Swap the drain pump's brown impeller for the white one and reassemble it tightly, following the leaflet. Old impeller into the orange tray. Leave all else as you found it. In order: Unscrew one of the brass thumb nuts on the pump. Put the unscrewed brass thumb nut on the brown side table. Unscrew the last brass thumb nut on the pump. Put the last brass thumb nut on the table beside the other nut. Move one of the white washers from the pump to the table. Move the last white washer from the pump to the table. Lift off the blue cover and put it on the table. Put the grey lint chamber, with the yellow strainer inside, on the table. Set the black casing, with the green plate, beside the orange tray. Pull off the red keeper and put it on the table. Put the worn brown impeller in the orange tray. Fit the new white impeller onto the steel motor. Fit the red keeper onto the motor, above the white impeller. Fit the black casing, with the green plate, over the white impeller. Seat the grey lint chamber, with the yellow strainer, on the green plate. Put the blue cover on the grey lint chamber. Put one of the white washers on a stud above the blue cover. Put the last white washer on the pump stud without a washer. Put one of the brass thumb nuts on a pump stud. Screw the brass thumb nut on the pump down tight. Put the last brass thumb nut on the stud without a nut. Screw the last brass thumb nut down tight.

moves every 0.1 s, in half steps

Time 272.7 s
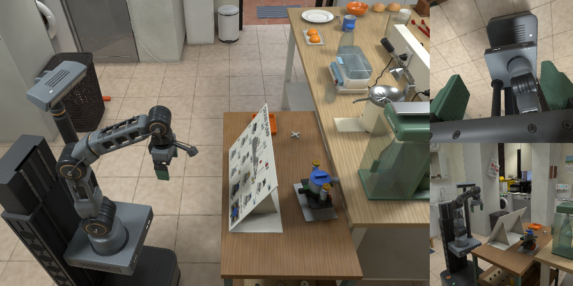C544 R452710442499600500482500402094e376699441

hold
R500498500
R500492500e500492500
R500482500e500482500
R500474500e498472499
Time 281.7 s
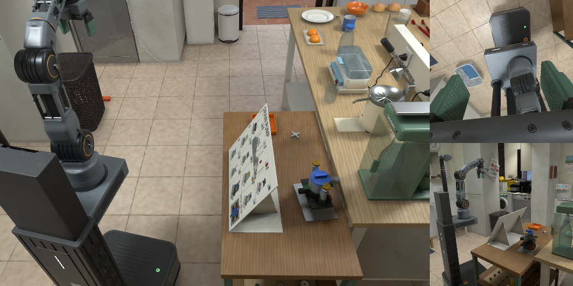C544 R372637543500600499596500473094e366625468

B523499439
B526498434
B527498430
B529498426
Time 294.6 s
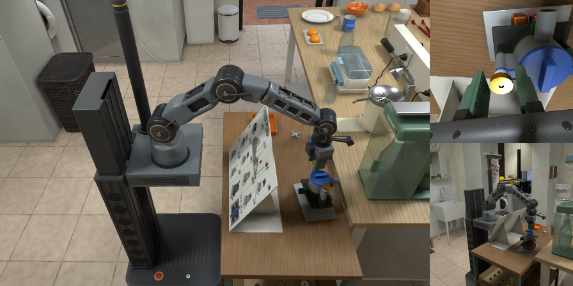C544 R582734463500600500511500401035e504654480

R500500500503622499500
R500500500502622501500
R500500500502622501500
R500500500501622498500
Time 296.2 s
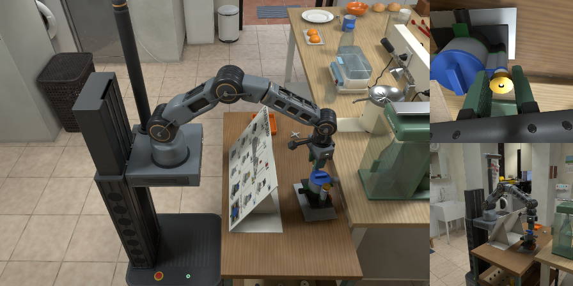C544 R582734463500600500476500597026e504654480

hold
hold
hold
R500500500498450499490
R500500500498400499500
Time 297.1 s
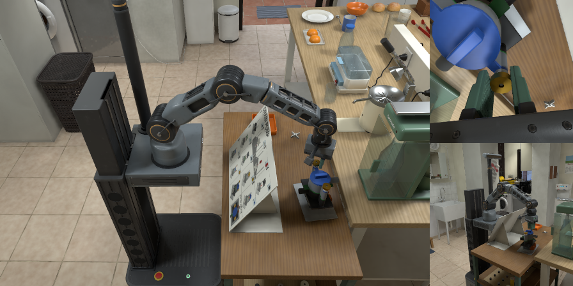C544 R582734463500600501405500530025e504654480

R500500500497378498500
R501500498497378498500
R501500498498378499500
R501500498498378499500
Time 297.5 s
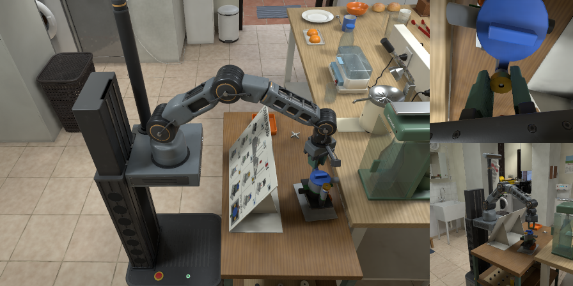C544 R582734463500600501417500444025e504654480

R501500498498378499500
R501500498498378499500
R503500499498378499500
R502500501497378498500
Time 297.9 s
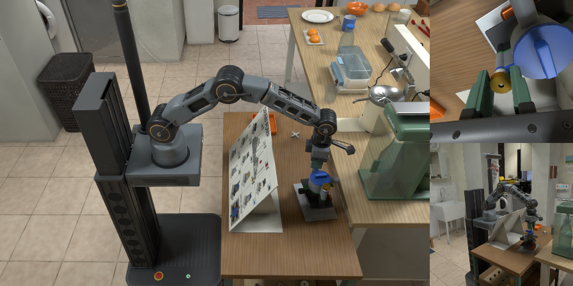C544 R582734463500600501491501400025e504654479

R502500501497378498500
R502500501497376498500
R503500499497378498500
R503500499497378498500
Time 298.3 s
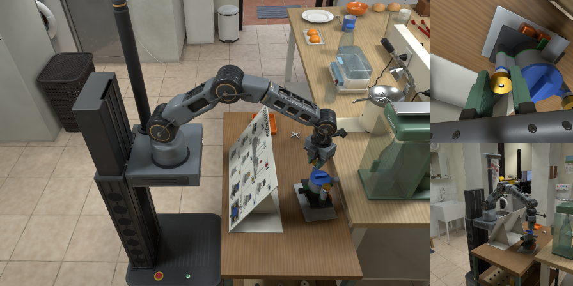C544 R582734463500600501572501430025e504654479

R503500499497378498500
R502500501497378498500
R502500501497378498500
R502500501498376499500
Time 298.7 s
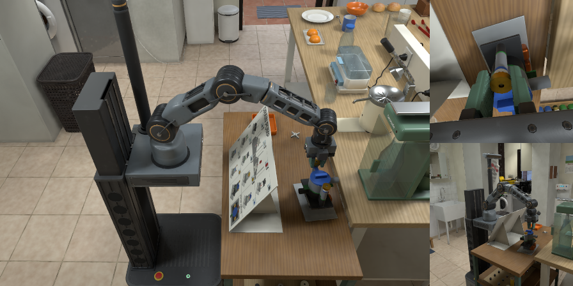C544 R582734463500600500599500512025e504654480

R500500500498378499500
R500500500498386499510
R500500500498428499500
R500500500498472499500
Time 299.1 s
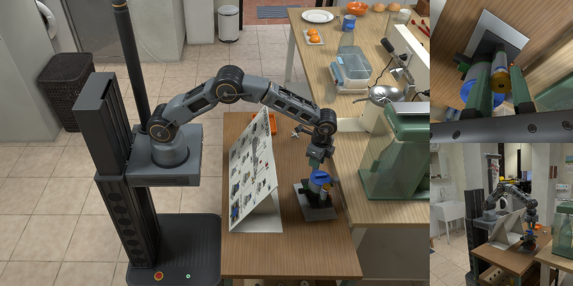C544 R582734463500600500564500577025e504654480

hold
hold
hold
hold
hold
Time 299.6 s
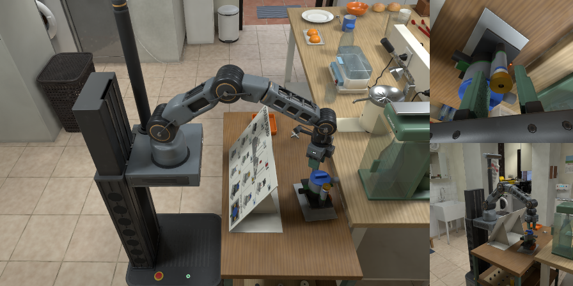C544 R582734463500600500562500578035e504654480

R500500500500550500500
R500500500502600501500
R500500500503620499500
R500500500501622498500
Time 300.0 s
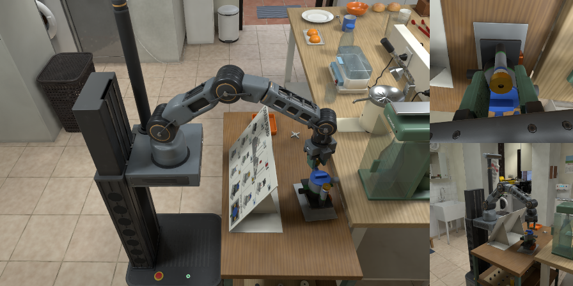C544 R582734463500600500598500521035e504654480

R500498500500622500500
R500500500502622501500
R500500500503622499500
R500500500503622499500
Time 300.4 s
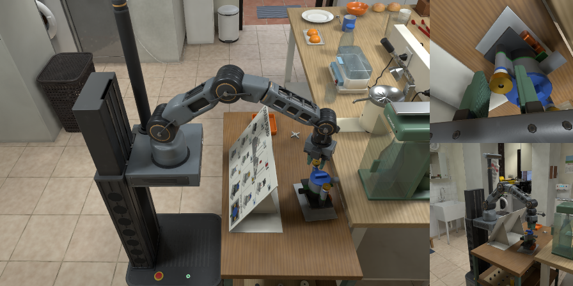C544 R582734463501600500578500437035e504654480

R500498500502622501500
R500500500502622501500
R500500500500622500500
R500500500500622500500
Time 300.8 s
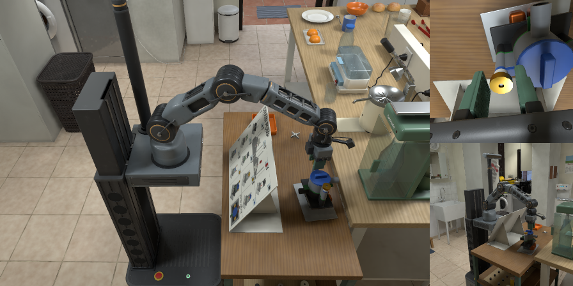C544 R582734463500600500500500400035e504654480

R500500500501622498500
R500500500503622499500
R500500500503620499500
R500500500502620501500
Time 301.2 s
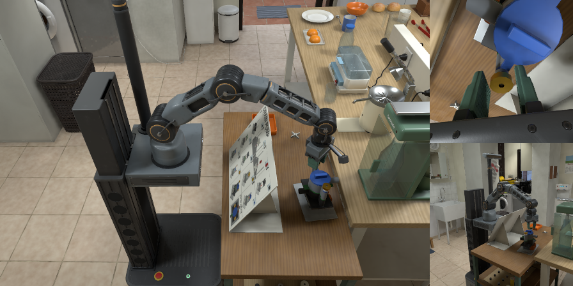C544 R582734463500600500422500437035e504654480

R500500500502622501500
R500500500500622500500
R500500500501622498500
R500500500501622498500
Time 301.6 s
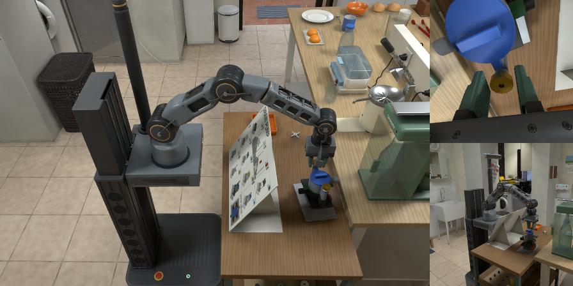C544 R582734463500600500402500521035e504654480

R500500500503622499500
R500500500502622501500
R500500500502622501500
R500500500500614500484
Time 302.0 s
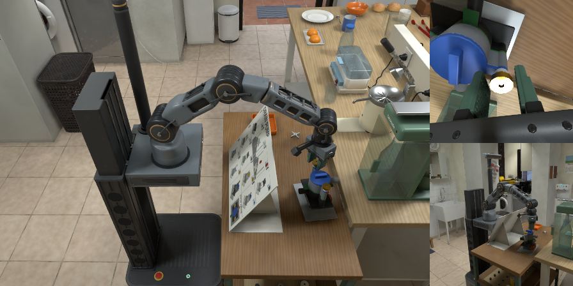C544 R582734463500600500455500589035e504654480

R500500500500574500500
hold
hold
hold
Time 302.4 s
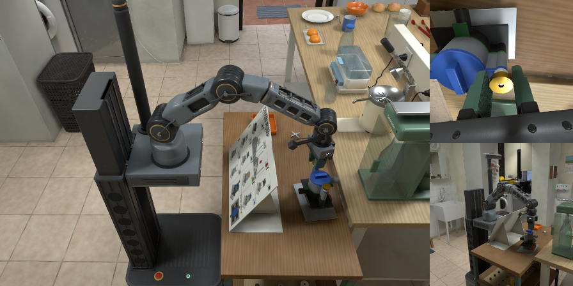C544 R582734463500600500475500597029e504654480

hold
hold
hold
hold
R500500500500500500490
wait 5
R500500500500450500500
R500500500498402499500
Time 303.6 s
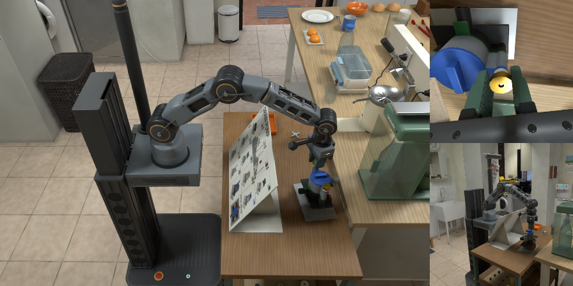C544 R582734463500600500472500596026e504654480

R500500500498380499500
R500500500498378499500
R500500500498378499500
R500500500498378499500
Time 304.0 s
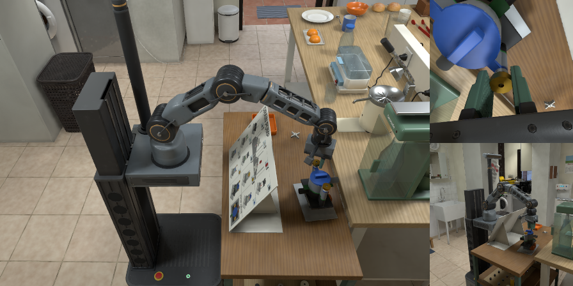C544 R582734463500600500405500530026e504654480

R500500500498378499500
R500500500498378499500
R500500500498378499500
R500500500497378501500
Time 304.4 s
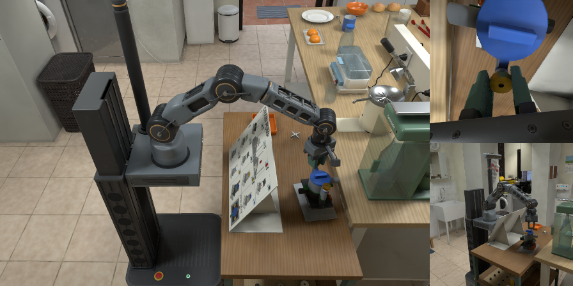C544 R582734463501600500417501445026e504654480

R500500500499378502500
R500500500499378502500
R500500500497378501500
R501500498498378499500
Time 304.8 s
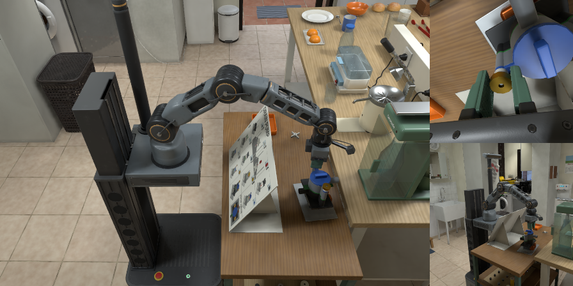C544 R582734463500600500491500400026e504654480

R501500498498376499500
R500500500497378501500
R500500500497378501500
R500500500498378499500
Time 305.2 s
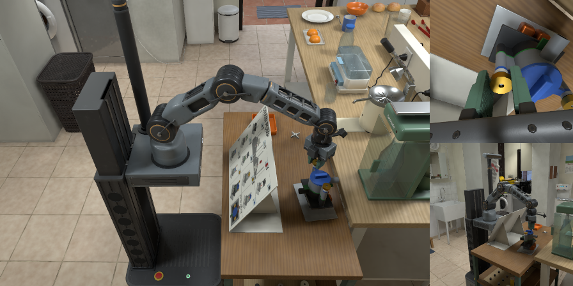C544 R582734463500600500572500431025e504654480

R500500500498378499500
R500500500498378499500
R500500500498376499500
R500500500498378499500
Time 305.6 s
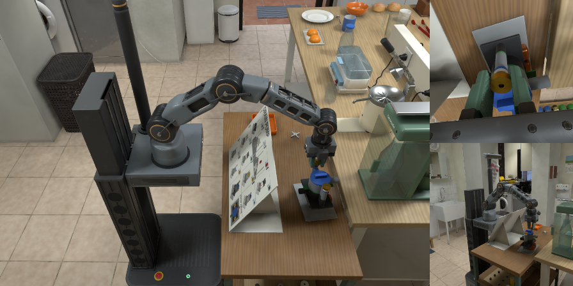C544 R582734463500600500600500501025e504654480

R500500500498378499500
R500498500498386499510
R500500500498428499500
R500500500498472499500
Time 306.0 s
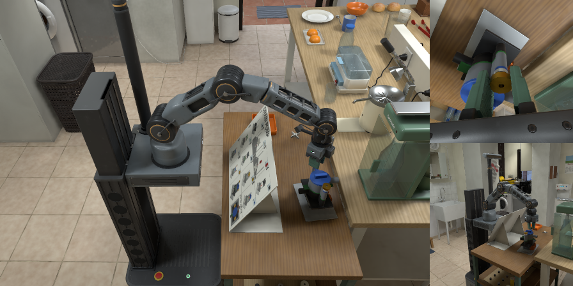C544 R582734463500600500564500577025e504654480

hold
hold
hold
hold
hold
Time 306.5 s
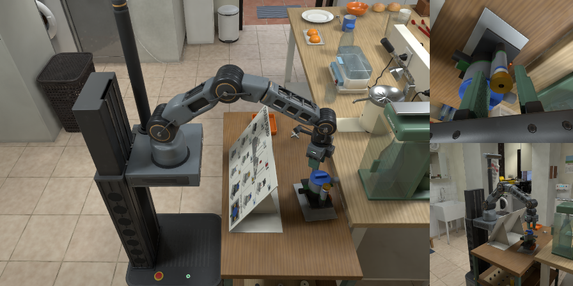C544 R582734463501600500562500578035e504654480

R500500500502550501500
R500500500502600501500
R500500500500620500500
R500498500500622500500
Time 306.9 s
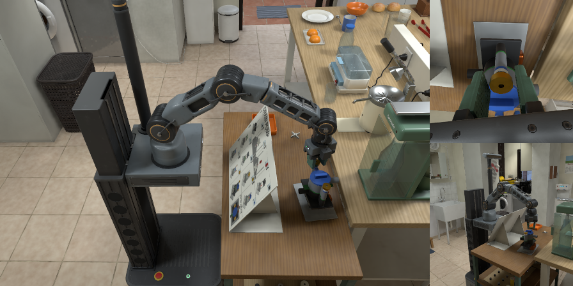C544 R582734463500600500598500522035e504654480

R500498500501622498500
R501500498503622499500
R500500500503620499500
R500500500502622501500
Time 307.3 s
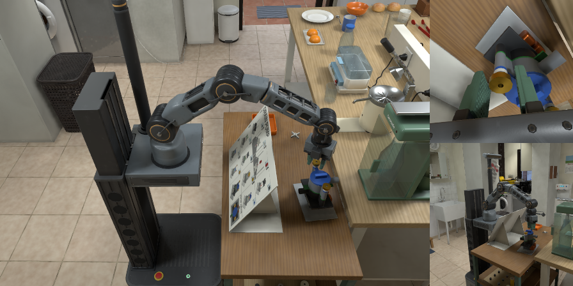C544 R582734463500600500578500438035e504654480

R500500500500622500500
R500500500500622500500
R500500500503622499500
R500500500503622499500
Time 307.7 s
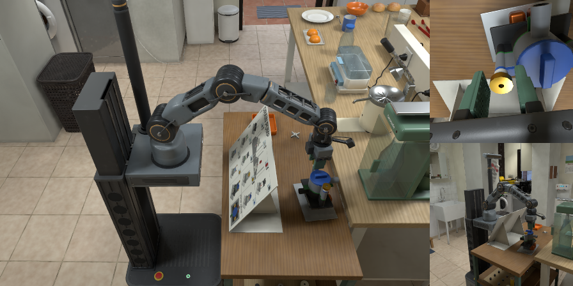C544 R582734463500600500500500400035e504654480

R500500500503622499500
R500500500502622501500
R500500500500622500500
R500500500500622500500
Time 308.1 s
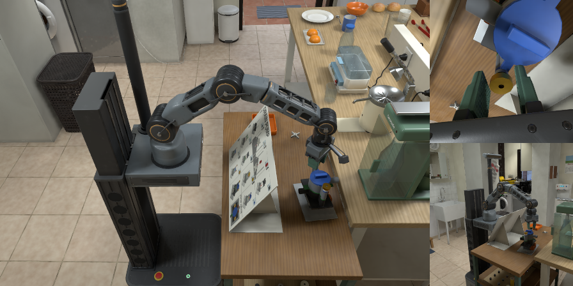C544 R582734463500600500422500437035e504654480

R500500500503622499500
R500500500503622499500
R500500500500622500500
R502500501500622500500
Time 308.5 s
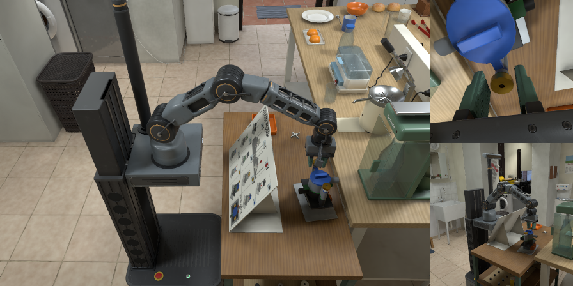C544 R582734463500600500402500521035e504654480

R502500501501622498500
R500500500503622499500
R498498499503622499500
R500500500500614500484
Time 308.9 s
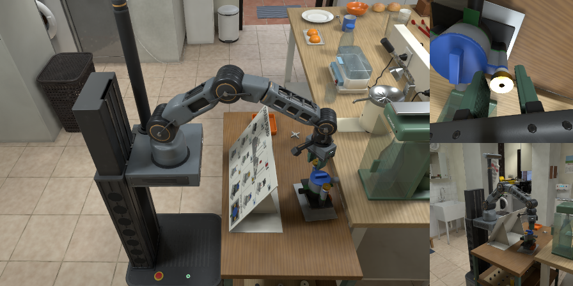C544 R582734463500600500455500589035e504654480

R500500500500574500500
hold
hold
R500500500500500500500
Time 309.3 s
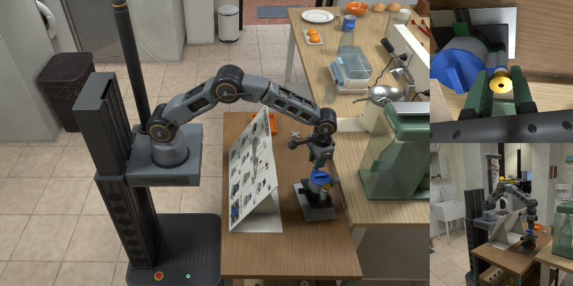C544 R582734463500600500475500597026e504654480

hold
hold
hold
R500500500500450500490
R500500500500400500500
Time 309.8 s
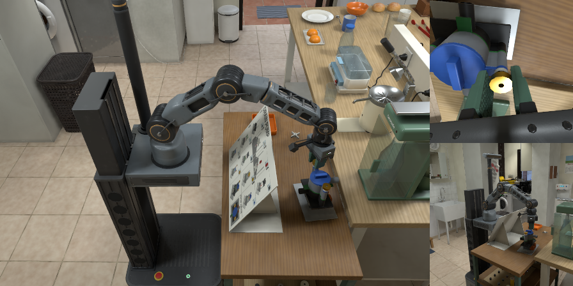C544 R582734463500600500453500588026e504654480

R500500500498380499500
R500500500497378501500
R500500500497378501500
R500500500498378499500
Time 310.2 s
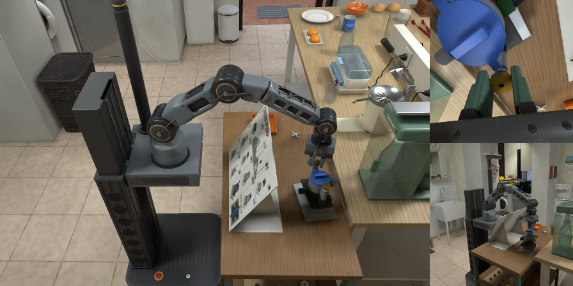C544 R582734463500600500402500519026e504654480

R500500500500378500500
R500500500498378499500
R500500500498378499500
R501500498497378501500
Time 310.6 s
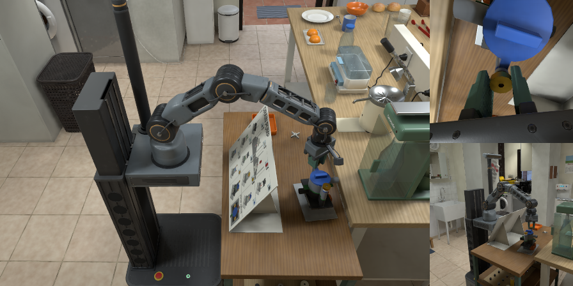C544 R582734463500600500423500436026e504654480

R501500498499378502500
R501500498497378501500
R501500498498376499500
R501500498498376499500
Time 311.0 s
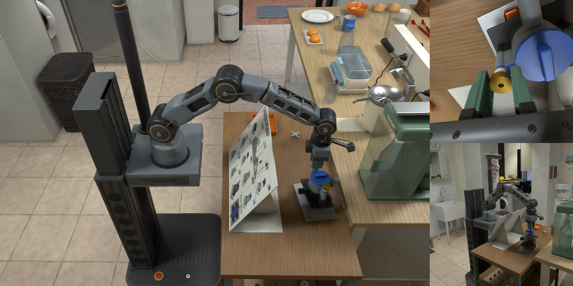C544 R582734463500600501502501400026e504654480

R501500498497378501500
R501500498497378501500
R501500498498378499500
R500500500498378499500
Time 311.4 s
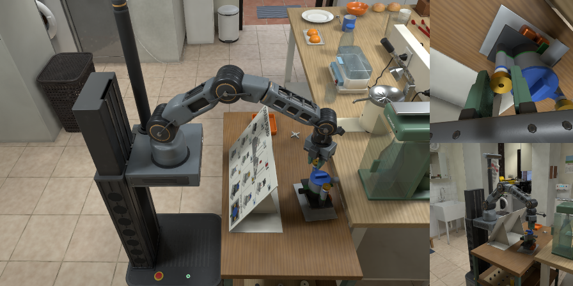C544 R582734463500600501579501439026e504654479

R500500500498378499500
R500500500498376499500
R500500500498378499500
R500500500498378499500
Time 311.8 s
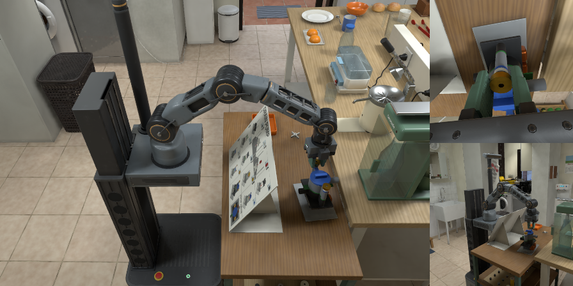C544 R582734463500600500597500523026e504654480

R500500500498378499500
R500500500498386499510
R500500500500428500509
R500500500500472500500
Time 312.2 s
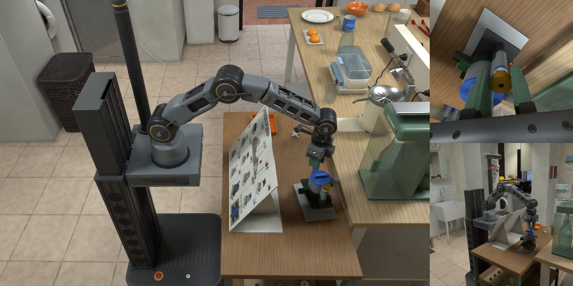C544 R582734463500600500563500578026e504654480

hold
hold
R500500500500500500500
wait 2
R500498500500550500500
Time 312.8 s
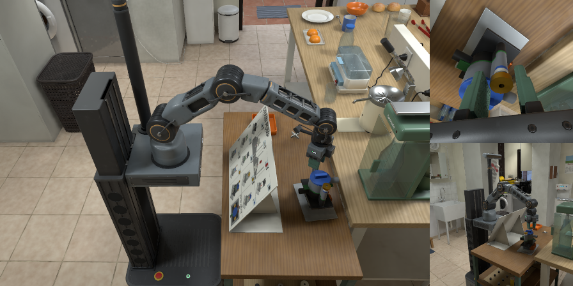C544 R582734463500600500565500576035e504654480

R500498500500600500500
R500500500501620498500
R500500500503622499500
R500500500503622499500
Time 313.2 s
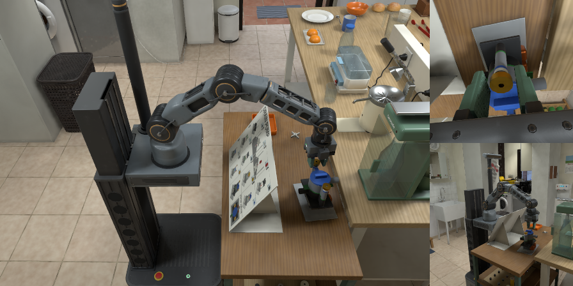C544 R582733463501600500600499499035e504654480

R500500500502622501500
R500500500502622501500
R500500500502622501500
R500500500500622500500
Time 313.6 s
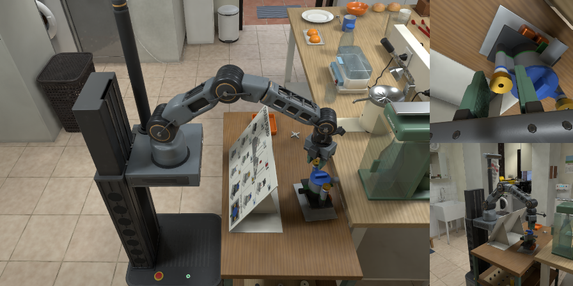C544 R582734463500600500571500429035e504654480

R500500500500622500500
R500500500501624498500
R500500500503622499500
R500500500503622499500
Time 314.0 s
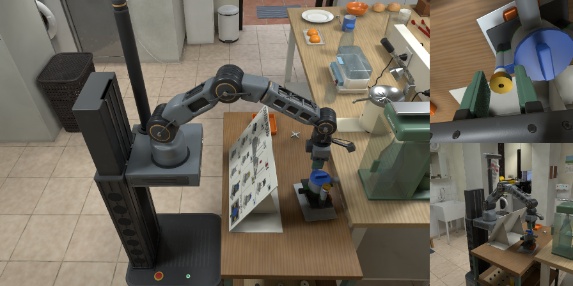C544 R582734463500600500478500402035e504654480

R500500500502622501500
R500500500502622501500
R500500500501622498500
R500500500501622498500
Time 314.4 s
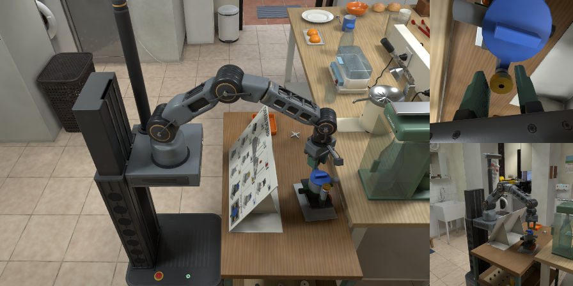C544 R582734463500600500410500456035e504654480

R500500500502622501500
R500500500502622501500
R500500500500622500500
R500498500501622498500
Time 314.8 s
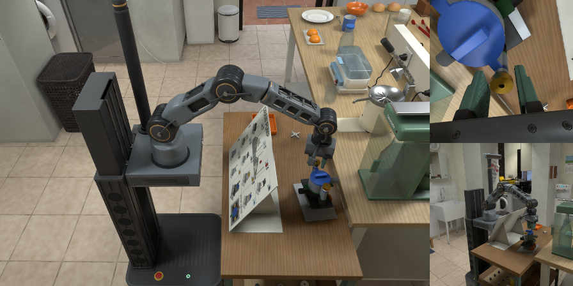C544 R582734463500600500410500543035e504654480

R500500500501622498500
R500500500503622499500
R500500500502614501484
R500500500500572500500
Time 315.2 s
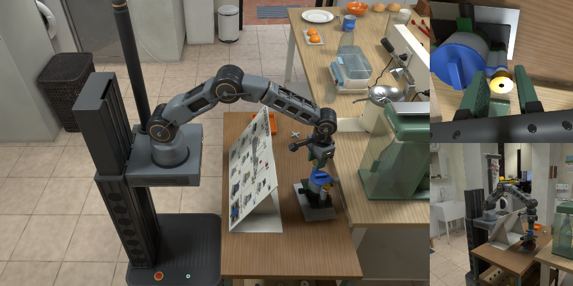C544 R582734463500600500471500596035e504654480

R500500500500528500500
hold
hold
hold
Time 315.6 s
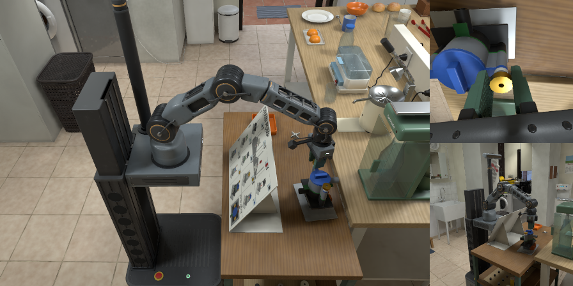C544 R582734463500600500476500597027e504654480

hold
hold
R500500500498450499490
R500500500498400499500
R500500500497378501500
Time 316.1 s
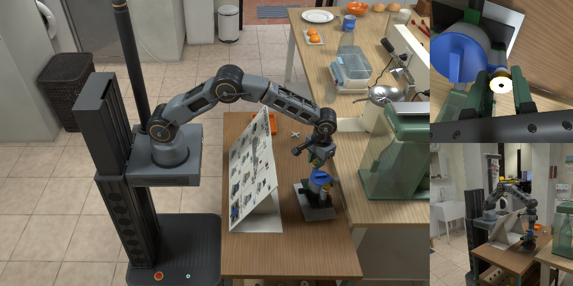C544 R582733463500600500435500576026e504654480

R500500500497378501500
R501500498498378499500
R501500498498378499500
R501500498498378499500
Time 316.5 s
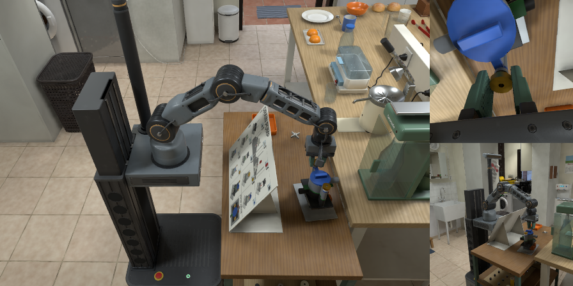C544 R582733463500600500400500497026e504654480

R501500498498378499500
R501500498498378499500
R503500499498378499500
R503500499498378499500
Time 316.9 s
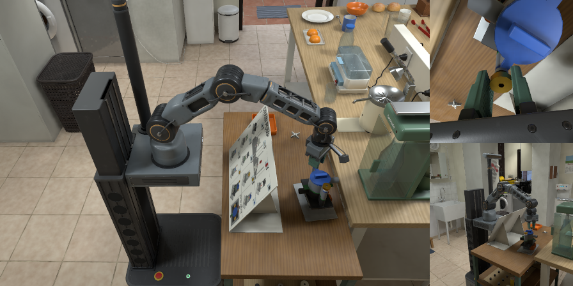C544 R582733463500600500440500420026e504654480

R503500499498378499500
R503500499498378499500
R503500499497378501500
R503500499496378500500
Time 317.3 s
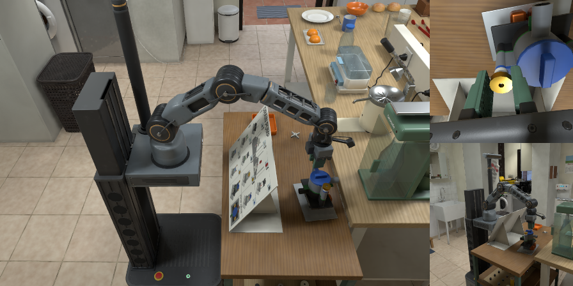C544 R582733463500600501524501403026e504654479

R503500499497378498500
R503500499498376499500
R503500499498378499500
R502500501498378499500
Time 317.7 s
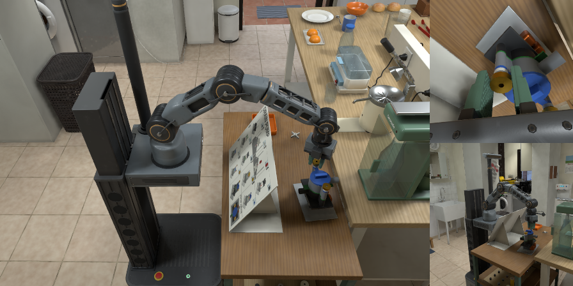C544 R582733463500600500591500458026e504654480

R500500500498378499500
R500500500498378499500
R500500500498378499500
R500498500498378499500
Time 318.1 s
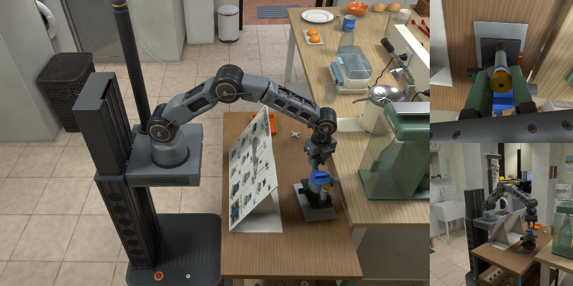C544 R582733463500600500590500545026e504654480

R500496500500386500500
R500496500500428500500
R500500500500472500500
R500500500
